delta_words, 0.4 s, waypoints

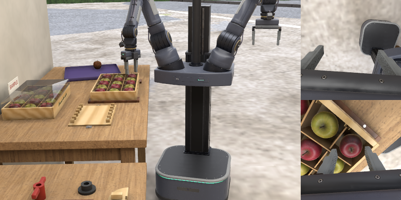R -122 501 2093, 0 100 0, 72 0 70, 56. L 585 327 1922, 0 100 0, -97 0 26, 110. Base. Camera 578, -1 31 95, 100 3 0

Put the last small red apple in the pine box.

R right 16 up 84 away 1 tipaway 0 L right 0 B500500500
